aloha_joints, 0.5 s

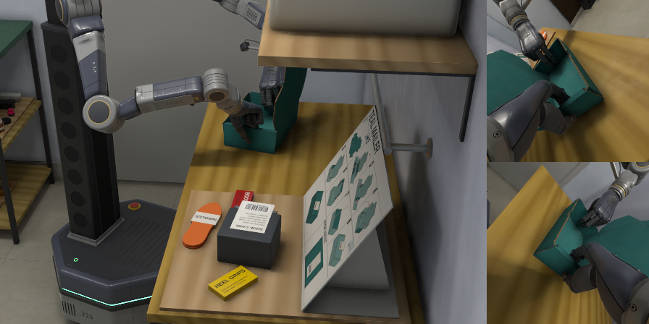R joints 36 41 -59 81 65 -75 -76, 524 -90 36, 30 2 -95, -6 100 0, 4, tips 16 44 121, 24 62 125, 7 63 125, -10 41 48, -22 42 51. L joints 51 62 -92 87 84 -56 -57, 500 130 34, 19 5 -98, -13 99 2, 10, tips 15 -33 123, 23 -59 124, 6 -59 123, -10 -43 57, -22 -41 52. Torso joints 551. Base. Camera 1251 -1683 985, -37 78 -50, 90 43 1
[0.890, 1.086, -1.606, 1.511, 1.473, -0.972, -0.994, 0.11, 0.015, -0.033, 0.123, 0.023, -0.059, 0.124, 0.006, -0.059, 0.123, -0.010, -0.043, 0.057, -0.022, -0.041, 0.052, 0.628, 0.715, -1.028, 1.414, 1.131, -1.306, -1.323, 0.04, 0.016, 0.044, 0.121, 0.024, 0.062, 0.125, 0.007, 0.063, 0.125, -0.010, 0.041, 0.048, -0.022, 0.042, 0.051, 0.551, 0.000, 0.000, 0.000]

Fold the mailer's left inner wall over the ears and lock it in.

[1.118, 0.876, -1.588, 1.560, 1.605, -0.858, -1.371, 0.01, 0.019, -0.065, 0.108, 0.022, -0.048, 0.119, 0.005, -0.051, 0.119, -0.010, -0.043, 0.056, -0.022, -0.042, 0.051, 0.607, 0.722, -1.043, 1.386, 1.115, -1.310, -1.316, 0.00, 0.019, 0.065, 0.109, 0.022, 0.046, 0.118, 0.006, 0.047, 0.117, -0.010, 0.043, 0.056, -0.022, 0.042, 0.051, 0.550, 0.000, 0.000, 0.000]
